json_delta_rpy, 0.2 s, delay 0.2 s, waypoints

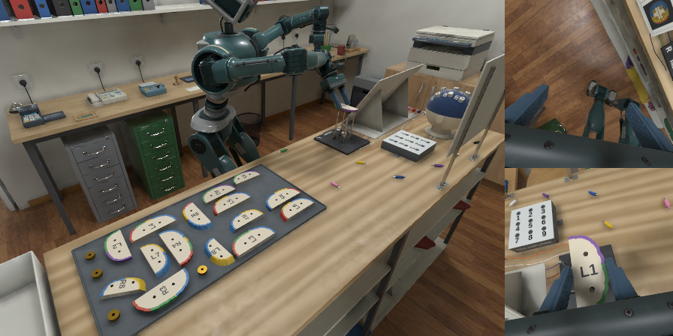R 535 -13 188, 54 -35 -76, -56 -83 -1, 47. L 368 331 284, 0 0 -100, 19 -98 0, 110. Base. Camera 532 -1228 642, -26 79 -56, 95 31 -2

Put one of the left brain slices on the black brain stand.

{"right": {"position": {"x": 1.8, "y": -1.7, "z": -14.1}, "rotation": {"roll": 1.3, "pitch": -1.7, "yaw": -0.4}, "grip": 0.33}, "left": {"position": {"x": -0.1, "y": -0.1, "z": 0.0}, "rotation": {"roll": 0.1, "pitch": 0.0, "yaw": -0.5}}, "base": {"forward": -0.2, "left": 0.1, "turn_left": 0.0}}
